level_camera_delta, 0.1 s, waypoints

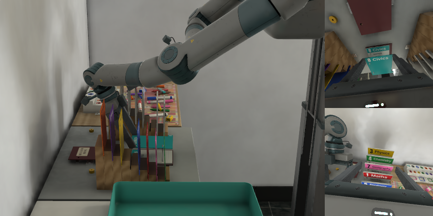R -113 533 1755, -88 47 0, 0 1 100, 128. L -97 683 1559, 47 88 -2, 3 1 100, 104. Base. Camera 760, 0 34 94, 100 -1 0

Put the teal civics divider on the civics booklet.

R500500500 L496500501501500500492 B500500500
